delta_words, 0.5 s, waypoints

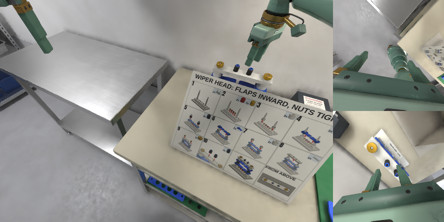R 319 295 495, -1 100 0, -82 -1 -57, 44. L -307 146 297, 0 100 0, 100 0 1, 110. Base. Head 0 50. Camera 547, 0 76 65, 100 0 0

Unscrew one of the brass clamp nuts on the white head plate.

R right 1 tipaway 0 L right 1 near 1 tipaway 0 B515507584
